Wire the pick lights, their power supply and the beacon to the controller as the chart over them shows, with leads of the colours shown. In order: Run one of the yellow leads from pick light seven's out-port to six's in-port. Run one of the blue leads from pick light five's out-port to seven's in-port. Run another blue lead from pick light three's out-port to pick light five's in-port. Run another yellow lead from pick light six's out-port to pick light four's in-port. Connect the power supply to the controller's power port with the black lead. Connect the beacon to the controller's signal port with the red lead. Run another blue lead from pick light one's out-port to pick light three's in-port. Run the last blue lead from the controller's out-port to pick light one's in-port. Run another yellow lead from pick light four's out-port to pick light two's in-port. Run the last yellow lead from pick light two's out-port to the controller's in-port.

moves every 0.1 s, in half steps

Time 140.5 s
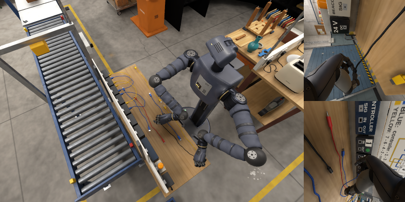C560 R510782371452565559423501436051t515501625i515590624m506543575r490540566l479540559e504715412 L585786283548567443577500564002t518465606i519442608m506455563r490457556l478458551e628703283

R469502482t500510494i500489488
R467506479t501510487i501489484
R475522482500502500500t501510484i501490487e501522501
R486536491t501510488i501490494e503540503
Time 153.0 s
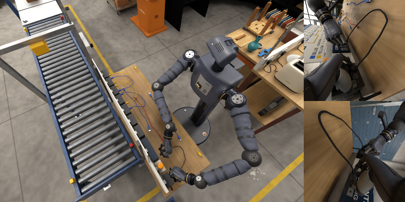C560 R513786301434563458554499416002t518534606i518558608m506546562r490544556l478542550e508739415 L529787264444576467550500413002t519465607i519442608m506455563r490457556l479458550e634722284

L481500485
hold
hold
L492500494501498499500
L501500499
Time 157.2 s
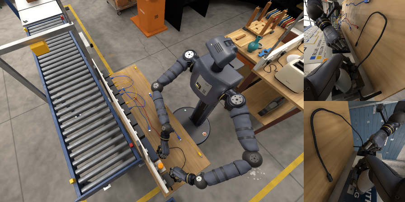C560 R509787299438568461554500416000t518540606i519552609m506543573r490540565l478539558e508736414 L529787264442575467549499413002t518465607i519443609m506455563r490457556l479458551e635722284

Rt500500499i500498499 L501498501500500500500
Rt500503498i501495497m500500499r500500499l500500499
Rt501506496i502492495m500500497r500500497l501500497
Rt501508496i502492495m500500497 Lt504475481i505523481
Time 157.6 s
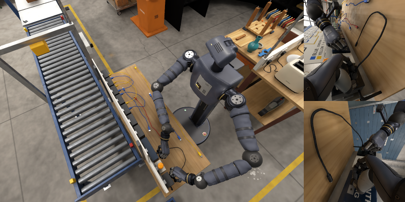C560 R509787299438568461554500416000t518541606i522550608m506543572r490541564l479539557e508736414 L529787264442575467548499413002t518465607i519442609m506455563r490457556l479458551e635722284

Rm500500497r500500497l501501497
R501498507t501506497m500500498l500500498 Lt502483489i503516489
R505496520t501500499i499500498m499500500r500500501l501500500 Lt501496498i501504498
R506496538499500501500t500491501i498510500m500500503l500499502 L504494504t500501500i500499500
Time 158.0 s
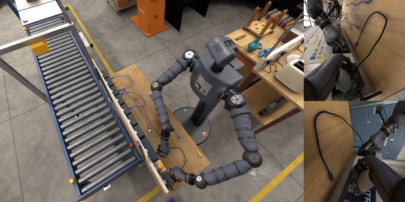C560 R510786302438568461554500416000t517540605i520552607m506543570r490540562l479539556e507736415 L529787264442575467548499413002t518465607i519442609m506455563r490457556l479458551e635722284

R501496557t500486502i498516501m500500504r500500504l500500504 L511484512t500503500i500497500
R494496572499502501500i498514501r500500502 L519472523t500504500i500496500
R484498584500502503500t500493500r500500502l500500502 L523462539499502501500t500506500i499493500m500501502r500501501l500501501
R477500589500500503500t500498499m500500501 L518458554500504503500i499495499m500501505r500501502l500500503
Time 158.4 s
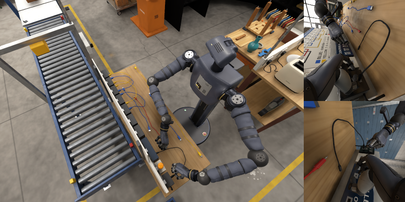C560 R507786318437567460553500415013t517527607i518567608m506543574r490540565l479539559e500739429 L533780271441574468548499412010t518471607i518437609m506455564r490458557l478458551e641719284

R471498583499500501500 L505460572498506504500t500503499i499496499m500500506r500502506l500501504
R470500576499500501500t500501500i499499500e474494574 L491464586498506504500t499501499m500500506r500501504l501503504
R469502566 L477476591498508504500m500500506r500503504l501502505
R469500557500502503500i500499500 L464490590497508506500m500501505r500502503l500500503e476494495
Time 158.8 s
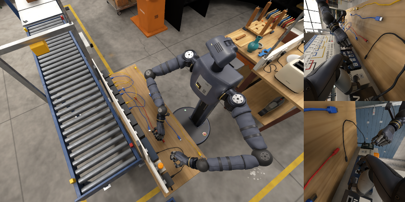C560 R501786334436565460553499415012t517528606i517566608m506543574r490540566l479539560e494739446 L530774289438572470543499410012t517472606i518434608m506456572r490461562l479461557e645716285

R469500549 L451506585498508507500r500501503l500500503e456494492
R472502540 L444520575498508507500
R472502532500500500500 L443534559497508506500
R478500524499500501500 L444544545498508504500r500499501
